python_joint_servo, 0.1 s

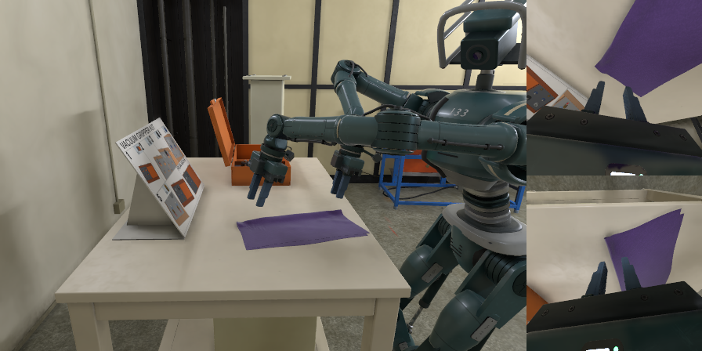R joints 118 23 -120 123 -92 59 -94, 383 -55 77, 24 5 -97, -21 98 0, 27. L joints 96 7 -102 57 -94 74 -94, 634 37 94, 32 3 -95, -54 83 -15, 34. Torso joints 398. Base. Camera 645 903 441, -3 -95 -31, -100 3 1
right.servo_j([2.062, 0.393, -2.097, 2.144, -1.611, 1.036, -1.648])
right.gripper.move(0.027)
left.servo_j([1.680, 0.114, -1.776, 0.994, -1.645, 1.289, -1.635])
left.gripper.move(0.034)
torso.move(0.398)
base.move(0.000, 0.000, 0.000)

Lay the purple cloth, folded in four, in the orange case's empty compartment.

right.servo_j([2.065, 0.396, -2.059, 2.060, -1.487, 1.066, -1.658])
right.gripper.move(0.030)
left.servo_j([1.674, 0.199, -1.744, 1.093, -1.600, 1.300, -1.491])
